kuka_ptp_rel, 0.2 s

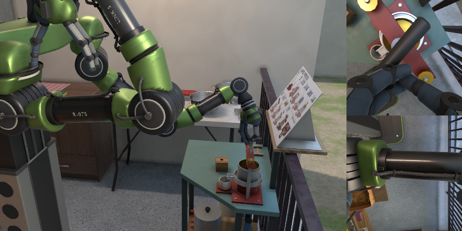R joints 6 91 122 4 108 -3, 236 -247 1569, 0 0 -100, 100 0 0, 126, tips 0 -75 146, 12 74 147, -12 74 147. L joints 22 39 80 34 -95 129, 683 391 1080, 1 1 -100, 78 -63 0, 0, tips 0 3 143, 12 1 144, -12 -2 146. Torso joints 699. Base. Camera 632 -929 1762, -19 90 -40, 98 20 -1

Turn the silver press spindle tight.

R: PTP_REL {A1 0.06, A2 -0.21, A3 -0.15, A4 0.04, A5 0.29, A6 -0.02}
L: PTP_REL {A1 2.79, A2 3.12, A3 -6.07, A4 0.87, A5 0.91, A6 -3.73}
SET_base({forward -0.3, left -0.3, turn_left 0.03})
